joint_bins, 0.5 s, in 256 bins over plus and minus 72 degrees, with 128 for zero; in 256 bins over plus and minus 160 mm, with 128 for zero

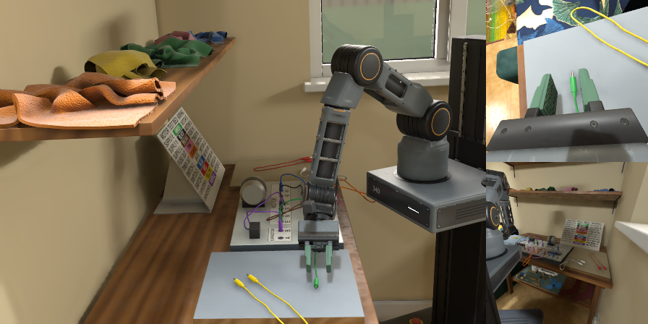R joints -12 48 115 120 47 17, 514 217 67, 40 73 -55, 87 -49 -1, 34. Torso joints 498. Base. Camera 1025 1191 676, -32 -90 -31, -93 35 -6

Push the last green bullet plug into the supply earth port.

128 131 125 128 128 127 47 128 128 128 128
